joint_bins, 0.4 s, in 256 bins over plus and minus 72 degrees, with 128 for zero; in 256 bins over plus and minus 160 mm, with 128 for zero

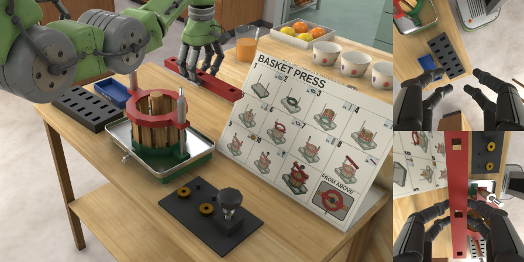R joints -17 20 46 40 129 136 -34, 588 -39 253, 0 0 -100, -100 -1 0, 25, tips 18 -20 145, 18 21 146, -18 21 146, -18 -20 146. L joints 31 -31 90 57 65 -154 12, 397 387 289, 0 0 -100, -92 39 0, 53, tips 18 34 147, 18 -34 147, -18 -18 147, -18 19 147. Torso joints 819. Base. Camera -22 -709 728, 54 61 -58, 75 -66 1

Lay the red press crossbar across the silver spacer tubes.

112 120 143 129 114 145 133 21 128 128 128 128 128 128 128 128 128 128 128 128 128 128 128 128 128 128 128 107 128 128 128 128 128 128 128 128 128 128 128 128 128 128 128 128
